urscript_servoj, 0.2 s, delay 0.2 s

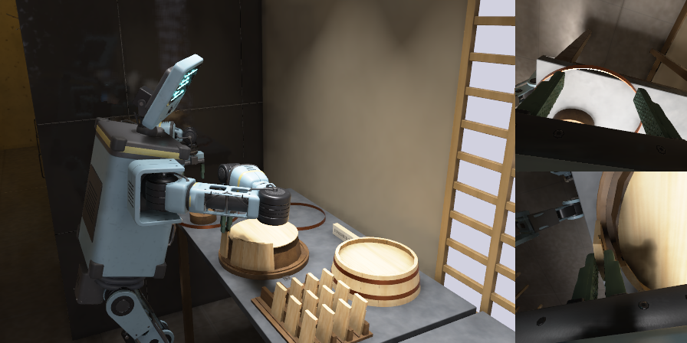R joints 99 39 -88 135 92 -91 7, 277 -131 146, -13 0 -99, 99 -2 -13, 10. L joints 104 88 -94 108 -91 84 -68, 372 500 131, 0 -2 -100, 100 2 0, 88. Torso joints 483. Base. Camera -301 -1572 884, 42 85 -32, 89 -45 -1
servoj([1.7293, 0.6834, -1.5363, 2.3643, 1.6108, -1.5946, 0.1301]) # right
rq_move(233) # right
servoj([1.8169, 1.5294, -1.6488, 1.8880, -1.5879, 1.4683, -1.1937]) # left
rq_move(51) # left
set_torso([0.483])
set_base([0.000, 0.000, 0.0000])

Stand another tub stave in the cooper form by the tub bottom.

servoj([1.7056, 0.6838, -1.5554, 2.3570, 1.5711, -1.5828, 0.1214]) # right
rq_move(255) # right
set_base([0.000, 0.000, 0.0001])
